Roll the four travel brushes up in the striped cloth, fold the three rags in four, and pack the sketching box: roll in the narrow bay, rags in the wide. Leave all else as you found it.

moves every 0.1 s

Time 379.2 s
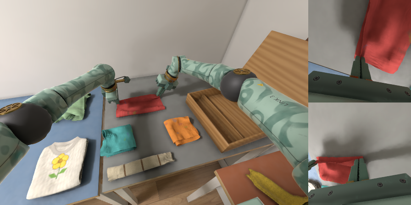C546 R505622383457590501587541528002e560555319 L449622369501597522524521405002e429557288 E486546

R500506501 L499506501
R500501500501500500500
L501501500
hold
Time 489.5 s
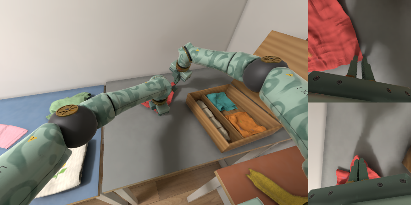C546 R531610399492594534569530434002e573546319 L507624353503597524538521410012e456558287 E486546

L499500503502500500488
L499500503
L498500503
hold
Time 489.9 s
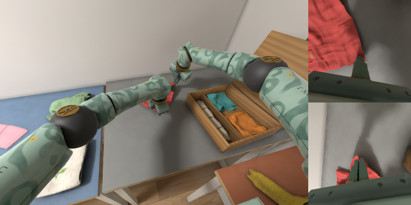C546 R531610399492594534569530434002e573546319 L506625354503597525538522410000e456558287 E486546

hold
hold
L500499499
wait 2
L500493500
L500487500
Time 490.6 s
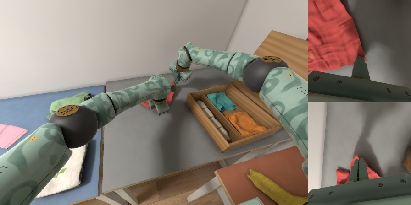C546 R531610399492594534569530434002e573546319 L506624354503597525538522410000e456558287 E486546

L500483500499500500500
L499482500498500500500e500487503
L499480501498500499500
L500479502498500499500
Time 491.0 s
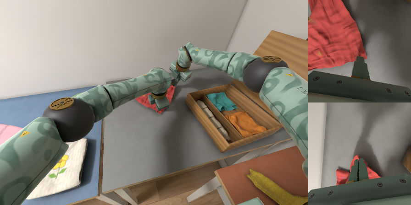C546 R531610399492594534569530434002e573546319 L506616354504597524538521410000e455553288 E486546

L500486501
L500494500
hold
hold
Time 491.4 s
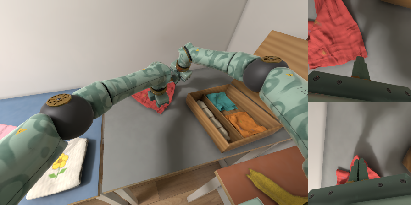C546 R531610399492594534569530434002e573546319 L506613355504597522538519410000e456551289 E486546

L503506496497501499516
L506511493494503498531
L506513492493504497500
L504512494494503497500
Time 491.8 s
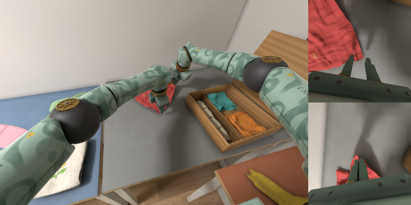C546 R531610399492594534569530434002e573546319 L507617352508599514535511407031e459554287 E486546

L502512495496502498500
L501511496
L501509498
L500508499
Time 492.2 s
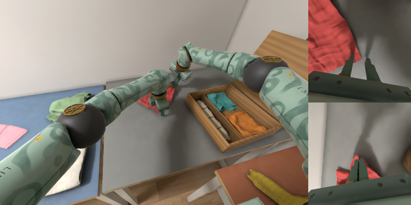C546 R531609399492594534569530434002e573546319 L508622351509599512534508406031e462556286 E486546

L499508498
L499509498500500500496
L499506500501500500500
L500502501502500500496
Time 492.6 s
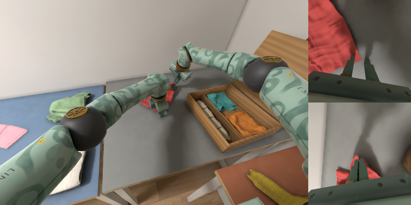C546 R531610399492594534569530434002e573546319 L508625351509599512534509406023e462558286 E486546

L499500502
L499499502501499501496
L499499502502499501500
L500499502502500501496
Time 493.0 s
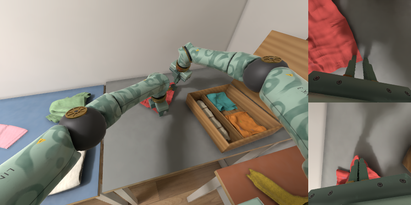C546 R531610399492594534569530434002e573546319 L507625352508599515535511407015e461558286 E486546

L499500503502500501500
L500500502503500501496
L500500502504499501500
L499500502504499501497
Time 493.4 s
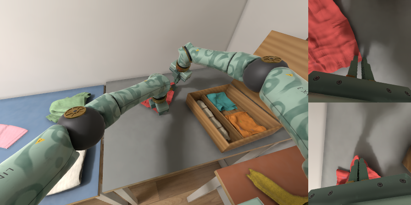C546 R531609399492594534569530434002e573546319 L507625353506598519535516408006e461558286 E486546

L499500502504499502500
L499500502505500502495
L499500502
L499500502
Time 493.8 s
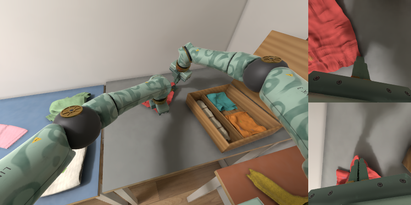C546 R531610399492594534569530434002e573546319 L507625354504597524535521409000e458558287 E486546

L499500501
hold
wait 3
L500493499
L500487499
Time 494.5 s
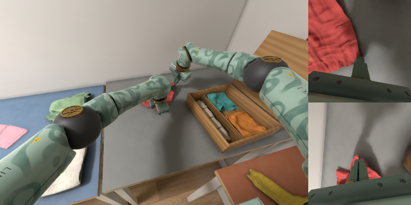C546 R531610399492594534569530434002e573546319 L507624354504597524535521409000e458558287 E486546

L500482500
L500480500499500500500
L500478501
L499478501499500499500
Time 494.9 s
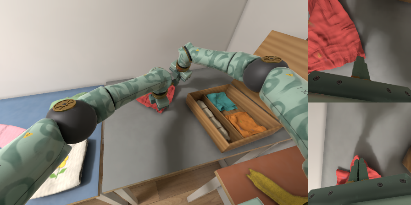C546 R531609399492594534569530434002e573546319 L507616355504597523535520408000e457554288 E486546

L499485501
hold
hold
hold
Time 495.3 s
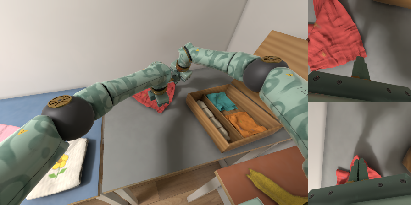C546 R531610399492594534569530434002e573546319 L506613355505597523535519408000e456552288 E486546

L503503498499500498510
L505507497498500495521
L506509496497500493500
L505510497497500493510
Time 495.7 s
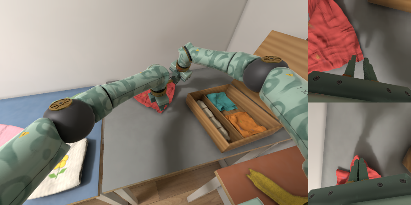C546 R531610399492594534569530434002e573546319 L509616354512597519536514408031e456554288 E486546

L503510497497500493500
L502510497497500493500
L501509498
L501509498
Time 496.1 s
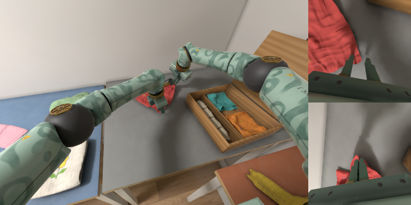C546 R531609399492594534569530434002e573546319 L509620353519597516537508407031e454557288 E486546

L502510498500500499500
L500510498
L500511499500500500500
L500511499500500500496
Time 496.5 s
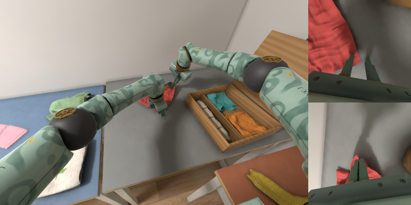C546 R531609399492594534569530434002e573546319 L510625353520597516537508407031e455560287 E486546

L500506500501500500500
L498504502502500501494
L498504504
R500500501 L497504505502499501495
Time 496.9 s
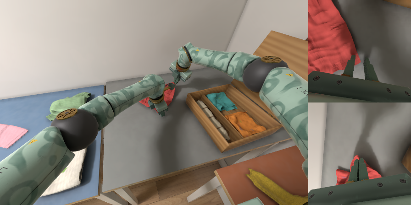C546 R531609399492594534569530434002e573546319 L510625353520597516536508407019e456561287 E486546

L497504505503499501500
L497504505503499501495
L497504506504499502500
L497504506504498502495
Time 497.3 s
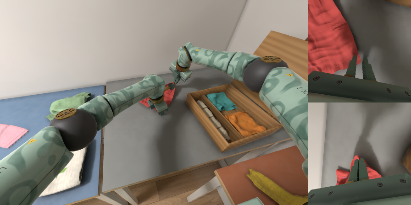C546 R531609400492594534569530434002e573546320 L509625354518596520537512408012e455561287 E486546

L497504507505498502500
L498504506505499502496
L498504506506499502500
L498504506506498502500
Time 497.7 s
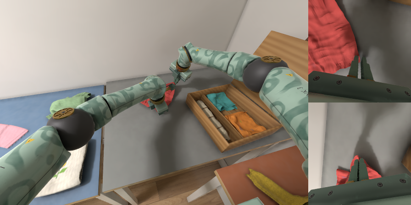C546 R531609400492594534569530434002e573546320 L509625355516596525538517409009e454561288 E486546

hold
L498505506
L498505506
L498505505502500500495
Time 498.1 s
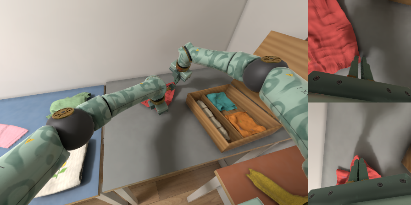C546 R531609400492594534569530434002e573546320 L509625356515595526539519410008e453560288 E486546

hold
hold
hold
hold
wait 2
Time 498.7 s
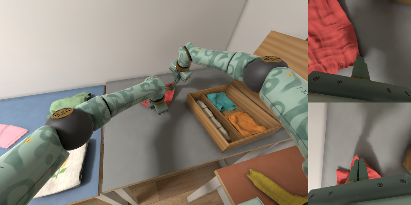C546 R531609399492594534569530434002e573546319 L508625356515595527539520410000e453561288 E486546

L498492499501500500509
R500500500 L496481496501500499514
R500498500 L494475493499502495500
R500494498 L492474490498504492505
